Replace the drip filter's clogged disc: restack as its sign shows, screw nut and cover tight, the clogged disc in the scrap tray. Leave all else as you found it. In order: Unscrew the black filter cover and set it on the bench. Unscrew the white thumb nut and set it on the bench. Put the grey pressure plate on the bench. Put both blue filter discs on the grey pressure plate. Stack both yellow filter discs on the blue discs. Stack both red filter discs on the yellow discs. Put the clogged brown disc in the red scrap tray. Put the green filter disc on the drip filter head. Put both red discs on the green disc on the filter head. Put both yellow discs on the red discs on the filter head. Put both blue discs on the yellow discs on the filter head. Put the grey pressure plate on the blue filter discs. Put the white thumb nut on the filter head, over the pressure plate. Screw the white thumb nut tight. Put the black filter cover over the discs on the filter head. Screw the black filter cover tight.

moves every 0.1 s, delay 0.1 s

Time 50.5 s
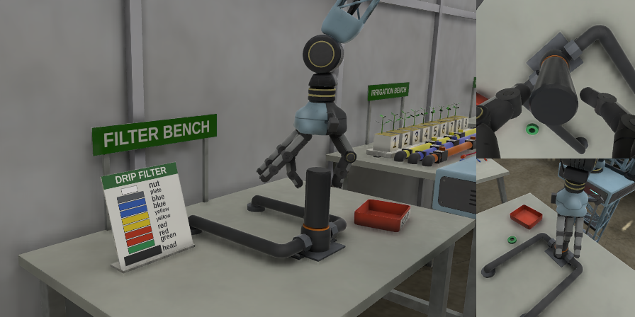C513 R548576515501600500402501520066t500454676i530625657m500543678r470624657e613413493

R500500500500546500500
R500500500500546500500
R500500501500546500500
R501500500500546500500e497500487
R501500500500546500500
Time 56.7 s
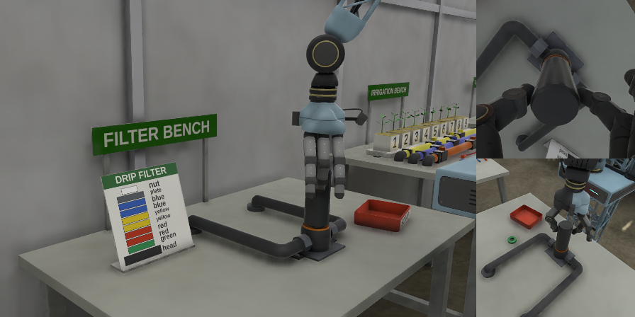C513 R548575515500600500524500403050t500462676i530596676m500535678r470594676e616413503

R500499500500454500500
R500499500500454500500
R501499500500454500500
R500499500500454500500e502500507
R500499500500457500500
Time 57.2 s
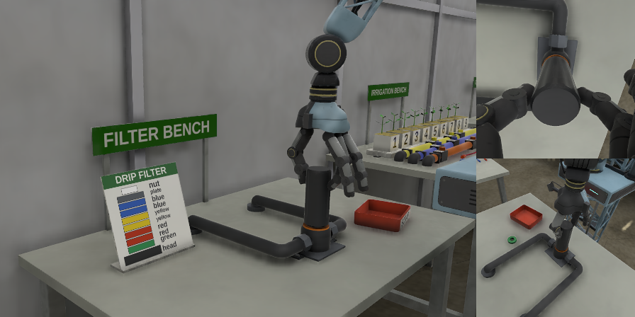C513 R548575514500600500589500455050t500462676i530596676m500536678r470594676e618414508

R500499500500464500500
R500499501500475500500
R500499500500488500500
hold
hold
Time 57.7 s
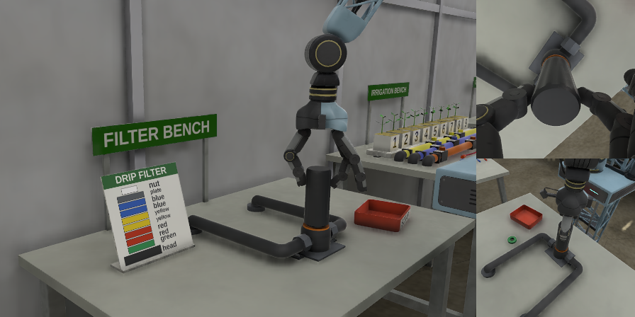C513 R548575514500600500599500484050t500462675i530596676m500536678r470594676e618414511

R500499500501500500500t500517496m500475493
Rt500507499m500490498
R500499500500500500500t500499500m500500501
Rm500501500
Rt500499500
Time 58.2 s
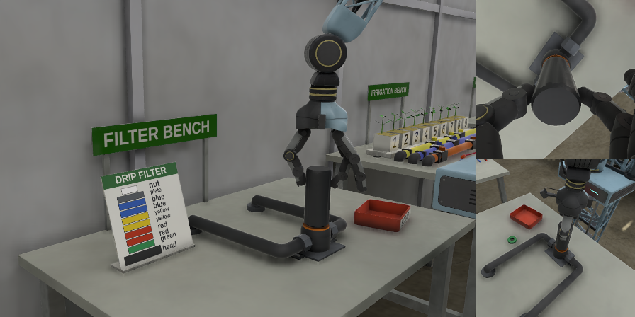C513 R548575515500600500599500484054t500461676i530596676m500538678r470594676e618414511

R501500500500503500500m500500499
R501500500500513500500t500498500i500504498m500502500r500504498
R500500500500524500500t500493500i500511494m500506500r500511495
R500500500500535500500t500493500i500517491r500519490
R500500500500543500500i500516490m500503500r500517490
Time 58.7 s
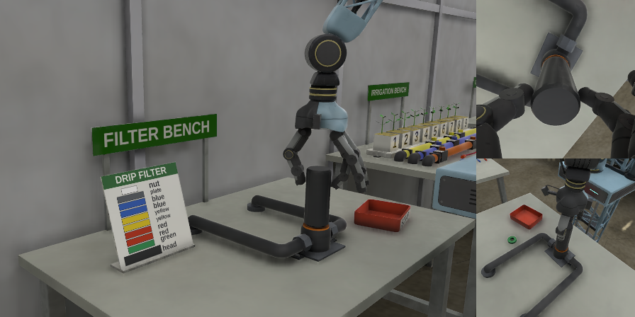C513 R548575514500600500584500446065t500455676i530609669m500543678r470608669e617414509

R500499500500546500500t500498500i500516489m500501500r500515490
R500499500500546500500i500512491r500512491
R500500500500546500500i500508493r500509493
R500500500500546500500i500504497r500506495
R500500500500546500500i500503498
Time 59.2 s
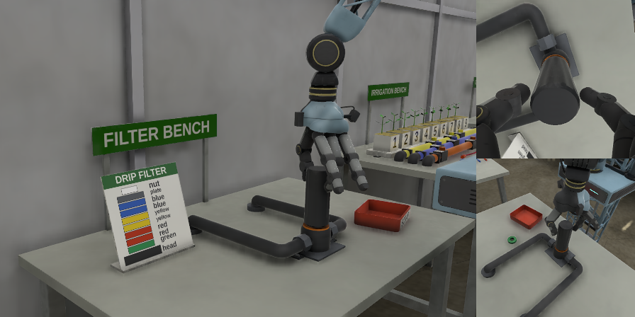C513 R548575514500600500521500402066t500454676i530621660m500543678r470623658e616413503

R500500500500546500500
R500500500500546500500
R500500500500546500500
R500500501500546500500
R500500501500546500500
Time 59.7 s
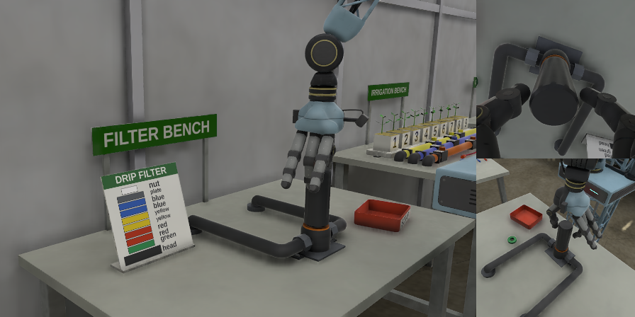C513 R548575514500600500439500421066t500454676i530624657m500543678r470624657e615413499

R499500500500546500500
R500500500500546500500
R500500500500545500500
R500499500500545500500
R500499500501546500500
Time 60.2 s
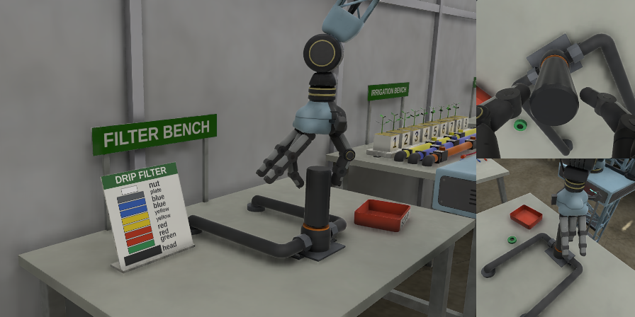C513 R548575515500600500400500503066t500454676i530624657m500543678r470624657e614413495

R500500500500546500500
R501500500500546500500
R501500501500546500500e497501487
R500500500500546500500
R500500499500546500500
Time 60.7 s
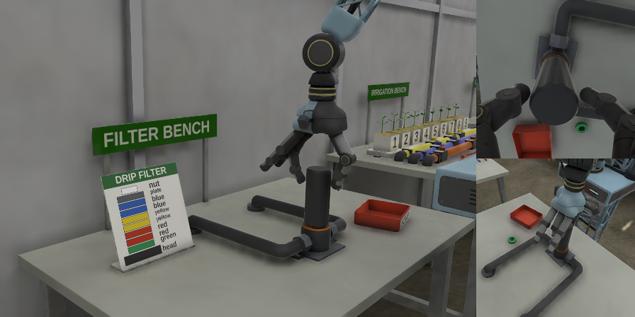C513 R548575515500600500438500578066t500454676i530624657m500543678r470624657e612413489

R501500500500546500500
R501500500500546500500
R500500500500545500500
R500500500500545500500
R501500500501546500500
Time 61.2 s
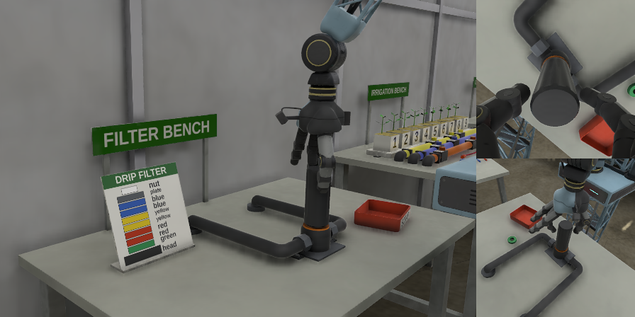C513 R548575515500600500519500598066t500454676i530624657m500543678r470624657e611414484

R501500500501546500500
R500500499500546500500
R500500500500546500500
R500500500500547500500e495503483
R500500500500547500500
